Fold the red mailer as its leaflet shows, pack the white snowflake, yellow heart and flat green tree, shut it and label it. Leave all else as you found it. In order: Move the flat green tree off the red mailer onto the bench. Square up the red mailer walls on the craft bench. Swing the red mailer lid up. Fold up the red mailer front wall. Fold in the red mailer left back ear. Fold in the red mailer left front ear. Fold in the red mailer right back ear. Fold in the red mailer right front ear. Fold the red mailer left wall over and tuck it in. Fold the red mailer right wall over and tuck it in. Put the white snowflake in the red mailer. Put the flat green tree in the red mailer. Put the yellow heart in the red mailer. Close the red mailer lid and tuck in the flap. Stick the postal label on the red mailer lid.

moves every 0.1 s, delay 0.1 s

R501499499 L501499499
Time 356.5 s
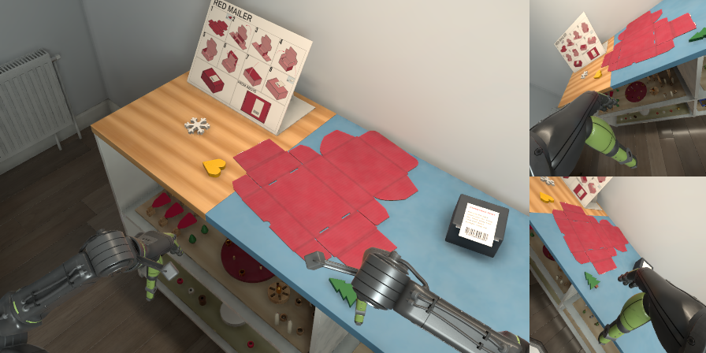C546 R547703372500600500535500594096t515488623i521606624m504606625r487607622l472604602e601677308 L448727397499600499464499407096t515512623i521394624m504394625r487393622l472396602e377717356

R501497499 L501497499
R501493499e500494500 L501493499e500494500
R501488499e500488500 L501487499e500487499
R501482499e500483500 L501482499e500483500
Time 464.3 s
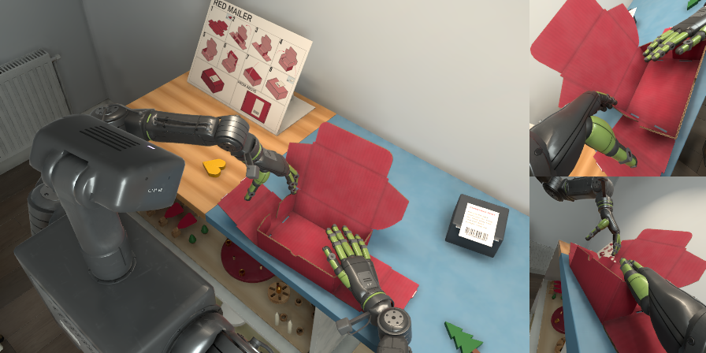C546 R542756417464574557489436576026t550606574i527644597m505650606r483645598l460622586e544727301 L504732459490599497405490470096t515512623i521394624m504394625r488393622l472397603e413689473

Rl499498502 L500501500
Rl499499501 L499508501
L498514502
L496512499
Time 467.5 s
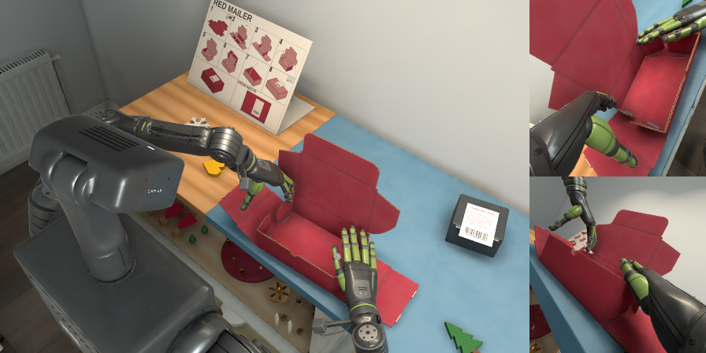C546 R547755416491571570514432572026t550606574i527644597m505650606r483645598l460621587e541726292 L502737455492600498405492471096t515511623i521394624m504394625r488393622l471396602e409693473

hold
Rt500500501
hold
R497506502498500502500t501499501m500499500
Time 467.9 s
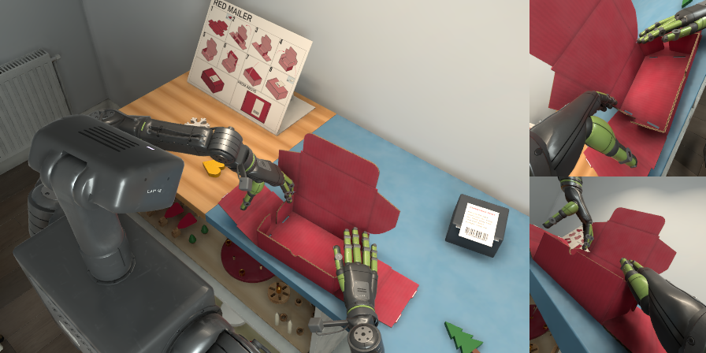C546 R548755415492571570516432571026t550606574i527644597m505650606r483645598l460621587e542725291 L502737455492600498405492471096t515511623i521394624m504394625r488393622l472396602e409693473

R496508499493500506500t500499501m500503496
R496510497490498507500m500504495
R496509499493493504500t503498501l500502497
R494507503498489501500t503498500
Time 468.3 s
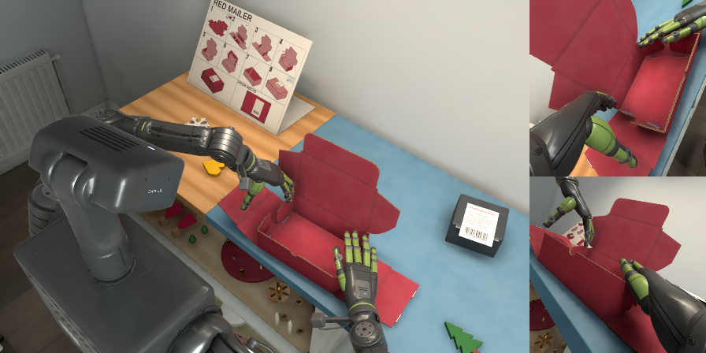C546 R547756414485577562519441578027t551605575i527644597m505650607r483645598l460622587e552712293 L502737455492600498405492471096t515511623i521394624m504394625r488393622l471396602e409692473

R493507504500487500500e487523504
R493507502500487501500t501500500m500499500e491517506
R493508499496492504500t504499500m500503496e501503506
R494510497492497506500t502500500l500502498e507492505
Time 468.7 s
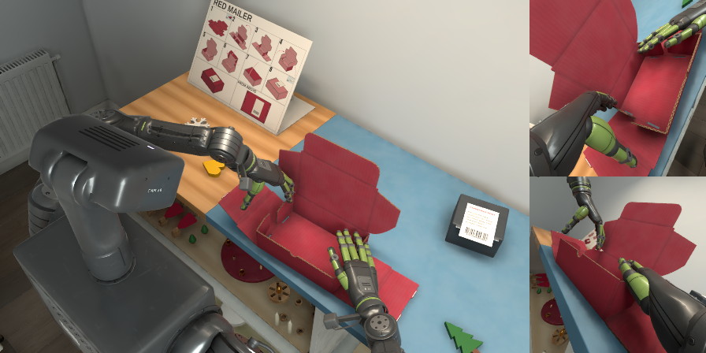C546 R544757415472578556507443582027t554604574i527644597m505649608r483645598l460621587e552715295 L502737455493600498405492471096t515511623i521394624m504394625r488393622l471396602e409692473

R496509498495499504500t499500500l500502497e504495503 Lm500499500
R497509499e499502501 Ll501501500
Rr498498502l500501498e497506500 Ll501501501
Rr498498503l500501497 Ll500499500
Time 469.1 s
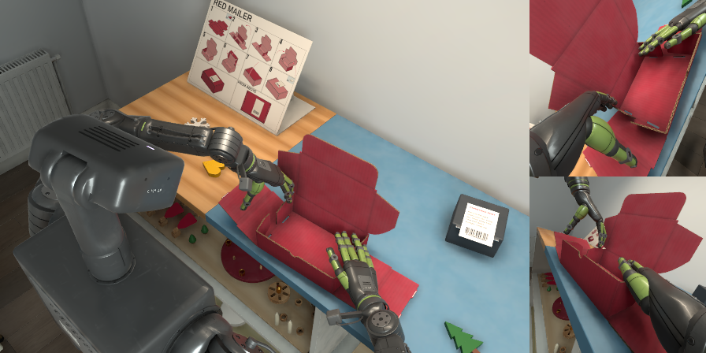C546 R543757414469580551508449585028t554604574i527644597m505650606r484647595l460622587e555711297 L501737455492600498405492471096t515511623i521394624m504395625r488393622l472397603e409692473

Rt500500501r497498503l500502496 Ll500500501
Rl500502496 L499503502l499500500
Rr497497504l500502496 L494491504499502502500m499497501l500499500
Rt498501500r497496505l500502495 L488475506499504502500
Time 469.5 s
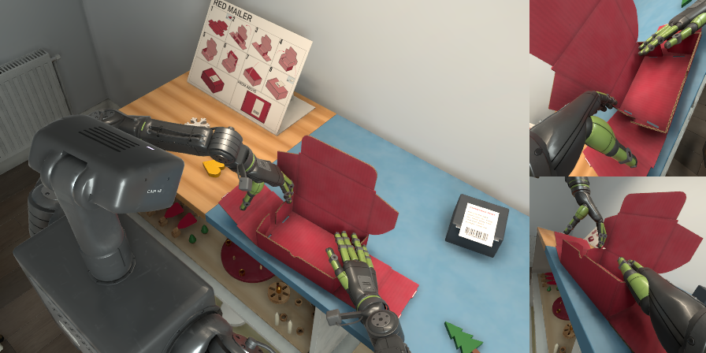C546 R543757414469580551508448585028t555604574i527644597m505650606r483647595l460622587e555711297 L501737455492600498405491471096t515511623i521394624m504394625r488393622l472397603e409693473

Rt497501500l499503494 L477474510499509500500m499500500
Rt496502499r497494506l499502494 L465487515500514498500m500502500
Rr496494506l500501500 L459498518500516498500
Rt497501500l500499503 L459500519500516498500
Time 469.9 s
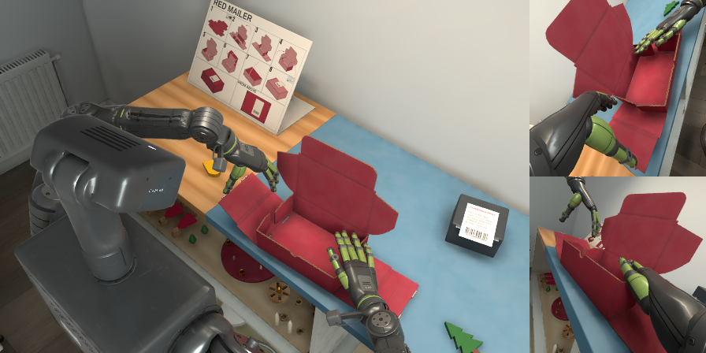C546 R543757414469580552508448585027t552605573i527644597m505650606r483645597l460624581e554711297 L489730461493600499401492487096t515511623i521394624m503393626r488393622l473397603e397688473

L461500519500517497500
L462500518500517497500
Rl501498502 L463500519500516498500
L464500519500516498500
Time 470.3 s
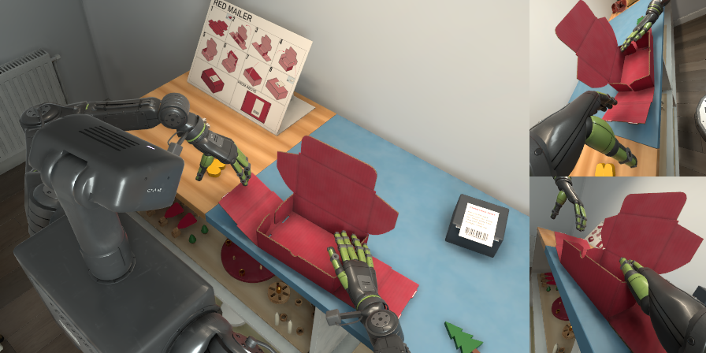C546 R543757414469580552508448585026t551606573i527644597m505650606r482644598l459624584e554711297 L472730469497600500401497512096t515511623i521394624m504394626r488393622l473397603e377685468

L469504517500517498500
Rr497498502l501499502 L474511515499517498500
Rt498500501l501498502 L484521513499517497500
Rl501499502 L493529510499517497500e505507502
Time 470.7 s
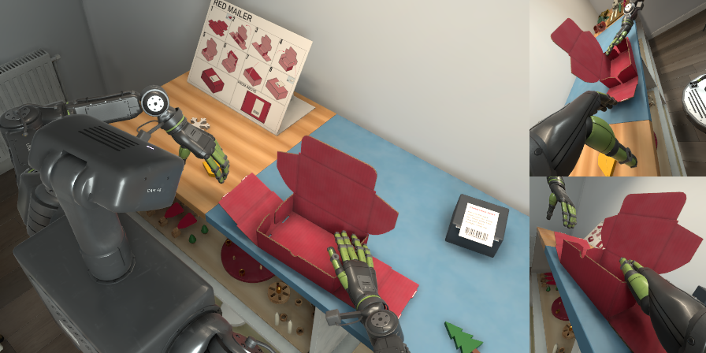C546 R543757414469580552508448585026t551606573i527644597m505650606r482644598l460623585e554711297 L458733477501600499407501536096t515511623i521394624m504394626r488393622l473397603e368683463

Rl502499501 L499535507499516497500e512511505
Rm500499500 L503536507499516497500e516515506
Rm500503496 L503526504499511498500
Rm500504495
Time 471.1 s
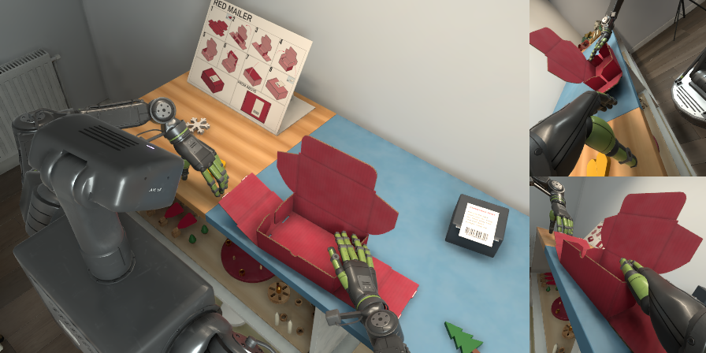C546 R543757414469580552508448585025t550606574i527644597m505648608r482644598l460622585e554711296 L458748480505600496418507557096t515511623i521394624m504394626r488393622l473397603e372688465

hold
hold
Rr498498503
Rt499500501
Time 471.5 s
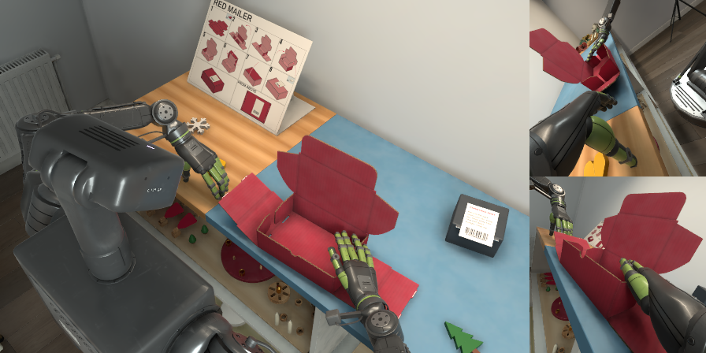C546 R543757414469580552508448585026t550606574i527644597m505650606r482645597l460622585e554711296 L458749480506600496419507558096t515511623i521394624m504394626r488393622l473397603e373689465

Rm500499500 L504499497t500491501i500515501m500509499r500509500l500508504
Rm500503496r497497503 L512498488t500489501i500517501m500512499r500512500l500510505
Rt500499500r497497503l502500501 L519494482499500498500t500486501i500515501m500511500r500511500l500510505
Rt501499500r497497503 L521488482495500493500t500488500i500512500m500512500r500511500l500511503
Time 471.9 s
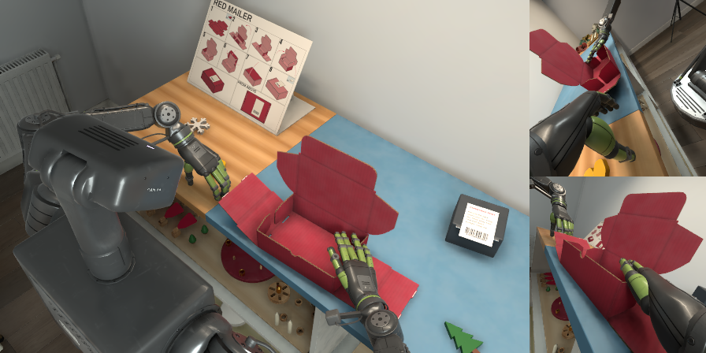C546 R543757414469580552508448585026t550606575i527644597m505649608r483646597l460622586e554711296 L461748476506600495419507558081t515502624i521409625m504403625r488403622l473405607e374690466

Rr497497504 L522483483492500489500t500489500i500506500m500512500r500511500
Rt499500500l502500500 L524483481491501487500t500496500i500505500m501510500r500511500l500506500
Rt499501500 L526484480491501487500t500496500r500504500l500502500
Rr496496505 L528486478490500487500t500499500i500502500m501500500r500503500
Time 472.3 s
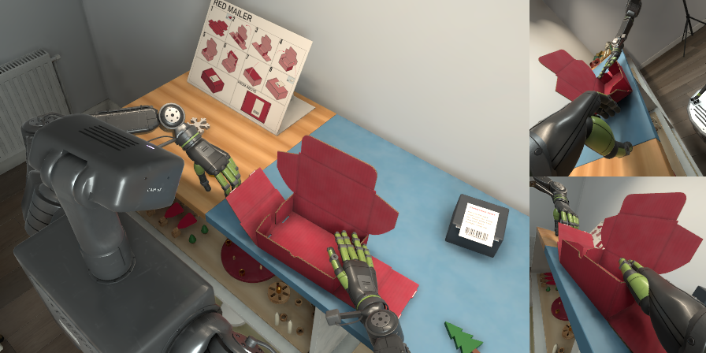C546 R543757414469580552508448585027t551605574i527644597m505650606r483647595l461622586e554711297 L472741468522596484422528556060t515492625i521417625m504417625r488416622l473416609e376692466

Rt499501500r496495505 L530489478490500487500t500491500i500505500m500501500
R499509500t498501500l501501499 L530492478491500487500t501483498i500510499m500504499e511512501
Rt499500500 L530495478491500487500t501481497i500509499m500506499
Rr496496504 L530497478491500487500t500504500i500496500m500499500
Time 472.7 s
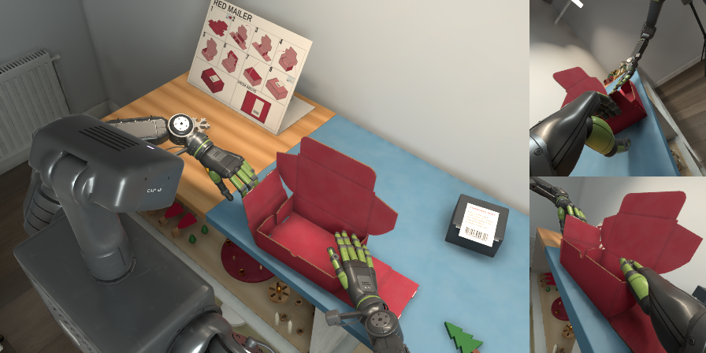C546 R543757414469580552508448585026t551606574i527644597m505650606r483645598l460622586e554711296 L485736458541587471430550551043t516480624i521425625m504420625r488417622l473416609e380697466

Rt500499501 L527501480491500487500
Rt499500501l501501499 L521503484491500487500m500495501
Rt498500501 L516505488492500489500m500496500e511533487
Rt498501500 L514506490494500492500m500499500e511531486
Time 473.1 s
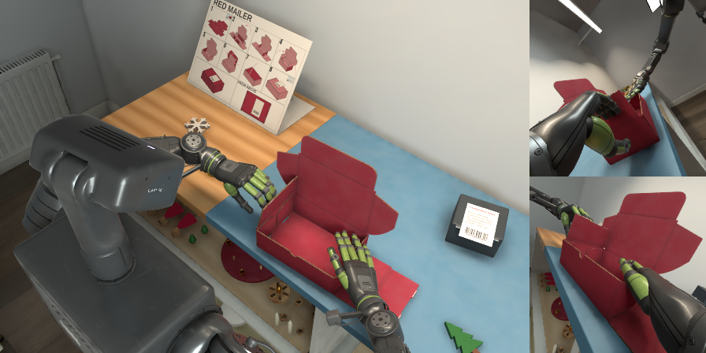C546 R543757414469580552508448585027t551605574i527644597m505650606r482645598l460623586e554711296 L496736449556572459442569542053t515487624i521421625m504418625r488417622l473416609e386708464

Rr496496503l501501499 L513506490i500497501e510520491
L512504491502500503500i500495501e509504500
Rt499500500m500499500 L511503492505500507500m500501500
Rt500499500m500503496r497496504l502501498 L509501494507500509500i501496500
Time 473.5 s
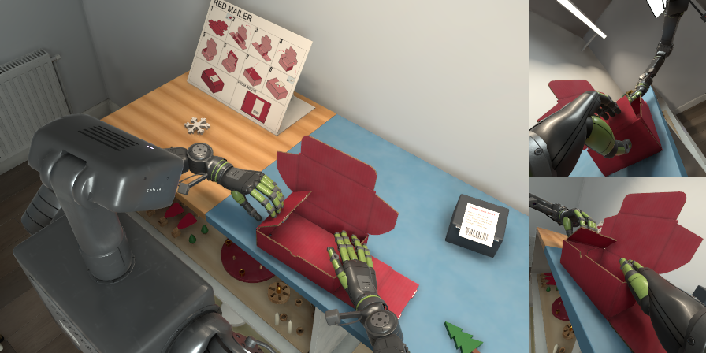C546 R543757414469580552508448585026t551606574i527644597m505650606r481643599l459623585e554711296 L501738445558570458443571541054t515488624i521419626m504417625r488417622l473416609e390716460

Rm500504495 L507501495507500510500
Rt501499501r498497504l502500499 L505501496507500510500i501500500
Rl502500500 L503501498506499508500i500502500
Rt501500501 Lm500498501
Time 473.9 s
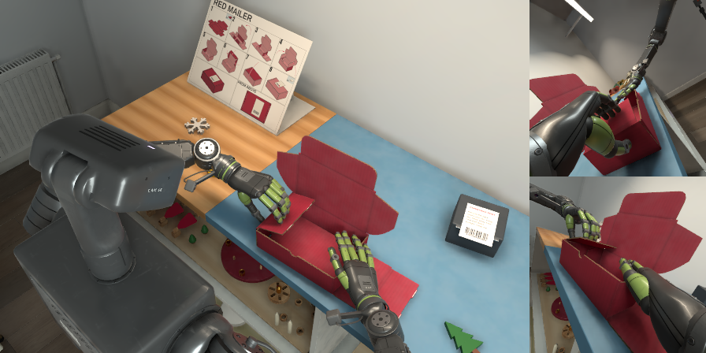C546 R543757414469580552508448585027t551605574i527644597m505650606r482643599l460623584e555711297 L504739444547581466434558548055t515488624i522416626m504419625r488417622l473416609e393711465

Rr497498503l502499502 L501501500501500502500
Rt499500500m500499500r497498502l502500501
Rt497501500m500503496
Rr497498503
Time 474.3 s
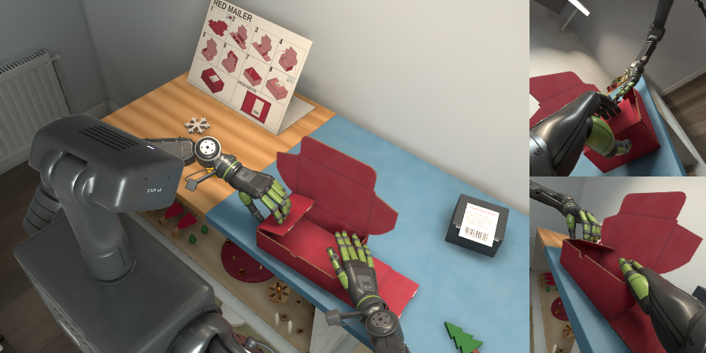C546 R543757414469580552508448585026t552605574i527644597m505649608r482645597l460623585e554711296 L504739444545583467433556548054t515488624i521418626m504418625r488417622l473416609e394709466

Rt498501500r497498503l501500500
Lm499498501
Rr497498503 L500500500500500500500
Rt500500499r497496504
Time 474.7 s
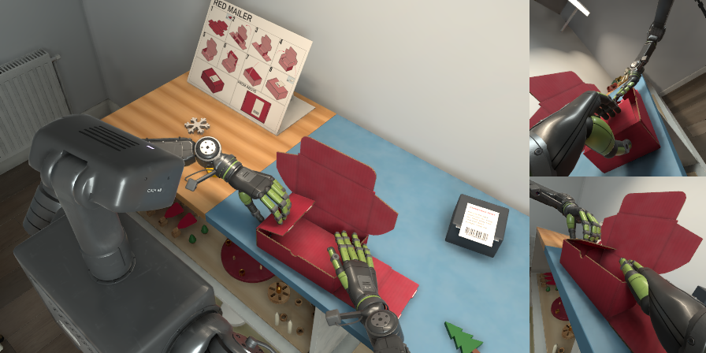C546 R543757414469580552508448585026t551606574i527644597m505650606r482647595l460623585e554711296 L504739444545583467433556548055t515488624i521418626m504418625r488417622l473416609e394709466

Rt501499500r497496505 L501500500m500499501
Rt500499500
Rt499500500
Rr496496504
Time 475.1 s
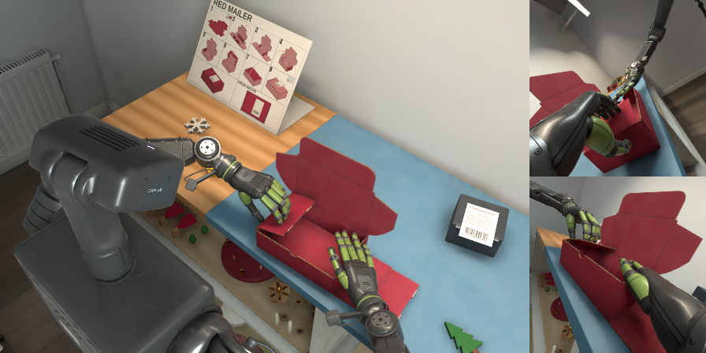C546 R543757414469580552508448585027t551605574i527644597m505650606r483646596l461623585e554711296 L504739444545583467433556548055t515488624i521418626m504417626r488417622l473416609e394709466

Rt500500501
Rt499500501 L502501499500501503500t500495500i500505500m500506500r500505500l500504500
Rr496495505 L505503497500502510500m500506499
Rt498501500r496496503l501501500 L506505496501503516500i500505500m500506499r500505500l500504500
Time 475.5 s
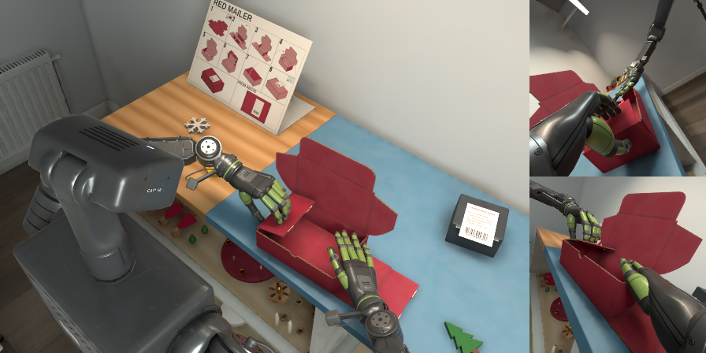C546 R543757414470580552508447585027t551605574i527644597m505650606r483646597l460623585e554711296 L504739443542584467431554549051t515486624i521420626m503419626r488420622l473418609e394708466

Rr496495504 L504506497500502518500t500499500i500501500m501502499r500504500l500504500
Rr496496502 L501506498499501515500t500490498i499505499m501503499
Rl500501499 Li499505499m501503500
Rt499500500r496498500 Lt500494499i500503499l500504500
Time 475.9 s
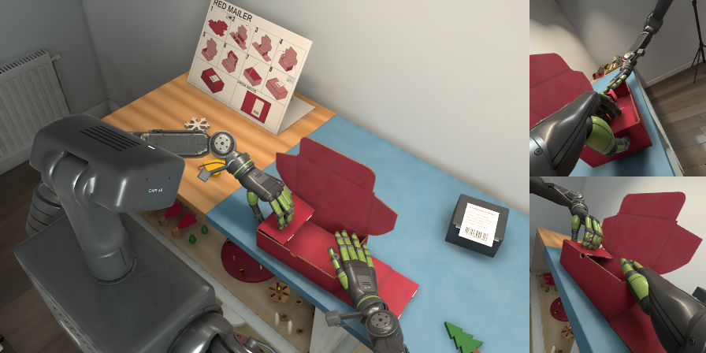C546 R543757414470580552508447585026t550606574i527644597m505650606r482644598l460624585e554711296 L504742442521591466422537551042t515481624i521425625m504423625r488424622l473423609e403703469

Rt500499501r497500498 Li500502500m500503500l500505500
Rm500499500r497502497l501499501 Lt501496500m500504499r500502499
Rt500500501m500503496r498502497
Rt499501500m500504495r499499501l501499501 L500500499500500501500t501495500i500501500m500504500l500502500
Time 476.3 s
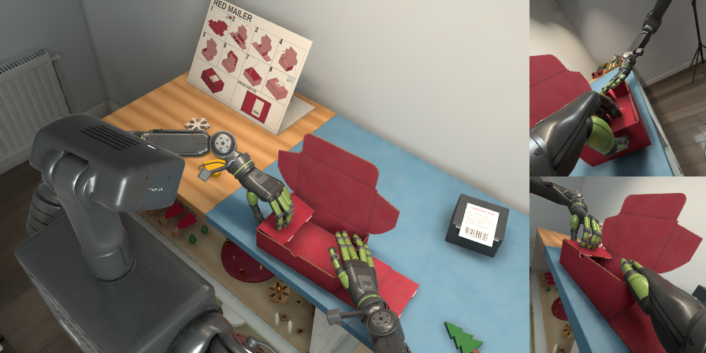C546 R543757414469580551508449585026t550605574i527644597m505648608r480645596l460625583e555711297 L504742442521591466422537551039t515480624i521428625m504423625r488425621l473427609e403703469

Rt498501500l501499501 L500503499500501507500t501494499i500501500
Rt500499500r500498503l501498503 L500507498499503514500m500504500
Rt501499500r500499503l501497503 L500510497499504518500i500502500m500504499l500501500e524489504
Rr500499503l501497503 L500512497499504518500t501496500l500501500
